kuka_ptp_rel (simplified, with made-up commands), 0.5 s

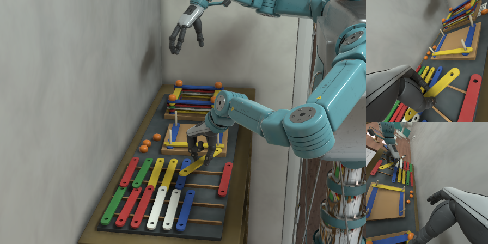R joints 81 50 -59 96 88 -74 -7, 524 -211 282, 1 0 -100, 64 77 0, 96, tips 15 -12 123, 21 106 124, 4 106 125. L joints 57 60 -73 119 47 -53 34, 443 206 84, 0 0 -100, -86 51 0, 8, tips 15 -30 124, 15 -62 125, 7 -44 63. Torso joints 388. Base. Camera 317 1619 834, 11 -91 -41, -99 -12 -1

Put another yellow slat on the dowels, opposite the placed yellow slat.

R: PTP_REL {A1 -0.15, A2 0.00, A3 -0.05, A4 -0.03, A5 -0.06, A6 0.13, A7 -0.07}
L: PTP_REL {A1 8.73, A2 -18.28, A3 -3.71, A4 -9.87, A5 11.42, A6 -2.60, A7 -16.76}
L: GRIP(0.0)
L: SET_middle({middle_x -0.9, middle_y -1.0, middle_z -0.3})
SET_torso({t1 1.1})
